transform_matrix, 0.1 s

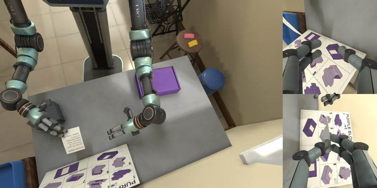R 644 -84 213, 58 78 -23, 31 5 95, 0, tips 0 -6 145, 12 8 146, -12 8 146. L 669 132 164, 19 -68 -71, -19 68 -70, 33, tips 0 25 145, 12 -25 147, -12 -24 147. Base. Camera 726 169 895, -32 13 -94, 10 99 11
right matrix: -0.753 0.307 0.582 0.644 0.623 0.047 0.781 -0.084 0.213 0.951 -0.226 0.213; gripper: 0.000; thumb: 0.000 -0.006 0.145; index: 0.012 0.008 0.146; middle: -0.012 0.008 0.146
left matrix: -0.962 -0.194 0.192 0.669 -0.273 0.684 -0.677 0.132 0.000 -0.703 -0.711 0.164; gripper: 0.033; thumb: 0.000 0.025 0.145; index: 0.012 -0.025 0.147; middle: -0.012 -0.024 0.147
base: 0.000 0.000 0.000

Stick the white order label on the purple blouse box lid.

right matrix: -0.727 0.310 0.612 0.673 0.653 0.040 0.756 -0.053 0.210 0.950 -0.232 0.213; thumb: 0.000 0.001 0.141; index: 0.012 0.001 0.144; middle: -0.012 0.003 0.144
left matrix: -0.962 -0.194 0.191 0.669 -0.273 0.684 -0.677 0.132 0.001 -0.703 -0.711 0.164; thumb: 0.000 0.026 0.145; index: 0.012 -0.024 0.147
